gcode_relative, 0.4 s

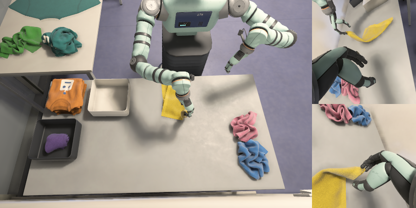R 600 -66 919, -21 -13 -97, 84 49 -25, 37, tips 12 15 104, 17 64 105, 3 65 105. L 398 185 972, -11 13 -99, -63 76 17, 39, tips 13 -14 104, 18 -65 105, 4 -65 105. Base. Camera 985 -192 1797, -42 -2 -91, 2 100 -3

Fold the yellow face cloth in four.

T1 G91 G1 X-14.9 Y-66.8 Z18.1 A-1.0 B1.2 C2.2 S38.3
T1 M100 (thumb) 0.0 -1.0 0.0
T1 M100 (index) 1.4 1.7 1.3
T1 M100 (middle) 0.9 -1.3 0.3
T2 G91 G1 X0.0 Y-0.3 Z0.1 A0.0 B0.0 C0.0 S39.4
